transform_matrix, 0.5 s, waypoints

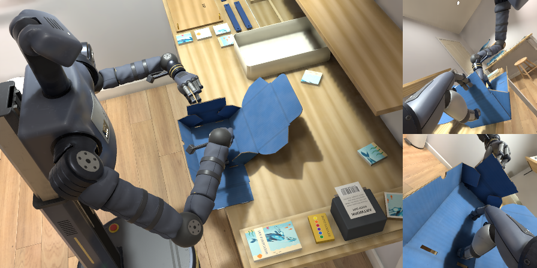R 463 61 797, 15 1 -99, 3 100 1, 81, tips 14 0 124, 22 96 126, 7 96 125, -10 41 64, -21 39 58. L 406 245 880, 29 -69 -66, -18 64 -75, 56, tips 15 -11 124, 24 -84 125, 6 -82 125, -10 -40 67, -21 -39 59. Base. Camera 350 -924 2030, 3 66 -75, 97 -19 -13
right matrix: -0.989 0.029 0.147 0.463 0.031 0.999 0.009 0.061 -0.147 0.014 -0.989 0.797; gripper: 0.081; thumb: 0.014 0.000 0.124; index: 0.022 0.096 0.126; middle: 0.007 0.096 0.125; ring: -0.010 0.041 0.064; little: -0.021 0.039 0.058
left matrix: -0.942 -0.176 0.285 0.406 -0.329 0.641 -0.693 0.245 -0.061 -0.747 -0.662 0.880; gripper: 0.056; thumb: 0.015 -0.011 0.124; index: 0.024 -0.084 0.125; middle: 0.006 -0.082 0.125; ring: -0.010 -0.040 0.067; little: -0.021 -0.039 0.059
base: 0.000 0.000 0.000

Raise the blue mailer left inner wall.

right matrix: -0.990 0.029 0.140 0.463 0.029 1.000 0.000 0.057 -0.140 0.004 -0.990 0.784; gripper: 0.083; thumb: 0.015 -0.002 0.124; index: 0.024 0.095 0.126; little: -0.021 0.039 0.057
left matrix: -0.927 -0.226 0.301 0.402 -0.375 0.621 -0.688 0.317 -0.032 -0.751 -0.660 0.872; thumb: 0.015 -0.011 0.125; index: 0.024 -0.083 0.125; little: -0.021 -0.038 0.059
